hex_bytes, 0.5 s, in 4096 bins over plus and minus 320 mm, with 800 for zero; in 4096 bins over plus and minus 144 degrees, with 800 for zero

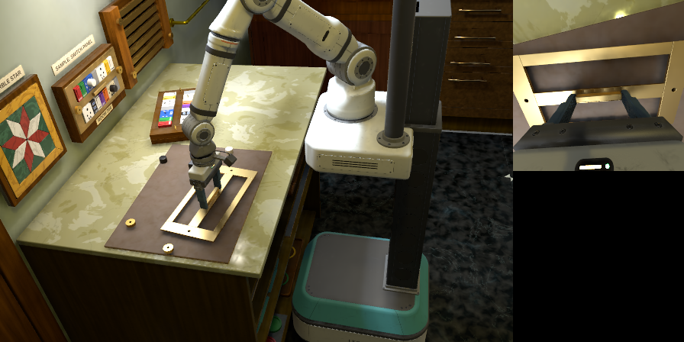R -217 904 1098, 0 100 0, -37 0 -93, 81. Base. Camera 940, -6 60 80, 100 9 0

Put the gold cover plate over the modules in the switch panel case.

65D5FD68E8018017B9599800800800
